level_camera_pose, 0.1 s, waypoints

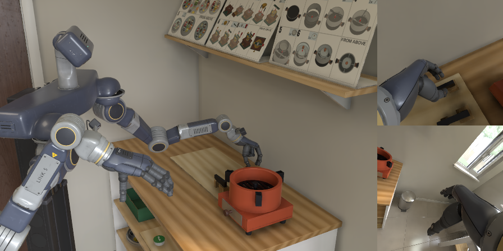R -111 502 863, 24 97 6, 97 -24 1, 96, tips 15 -12 123, 21 106 124, 4 106 125, -13 107 122, -28 104 102. L 281 826 1663, 14 96 -25, -88 0 -47, 32, tips 15 -23 124, 24 -70 126, 6 -70 125, -10 -40 66, -21 -40 59. Base. Camera 929, 0 36 93, 100 1 0
R472625466524597506597476501096t500500500i500500500m500500500r500500500l500500500 L570707666514596475412500453032t500500500i500500500m500500500r500500500l500500500 B500500500

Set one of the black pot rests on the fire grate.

L571716666513596475411500454018t500494500i500511500m500509500
